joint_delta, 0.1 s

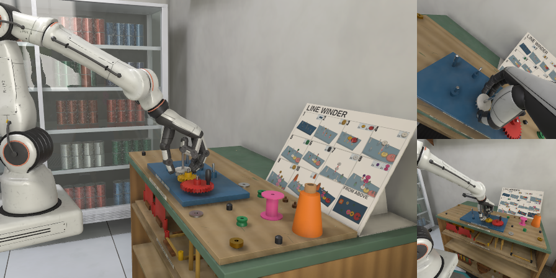R joints 35 -14 132 19 35 -52, 470 -197 71, 0 0 -100, 98 -20 0, 48, tips 21 32 176, 34 102 178, 9 101 178, -14 61 79, -31 59 72. Torso joints 290. Base. Camera -91 -1173 389, 55 81 -20, 83 -56 2

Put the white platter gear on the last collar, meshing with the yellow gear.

R500495493487513507511t500493500i500506500m500507500r500498503l501498503 B500500500
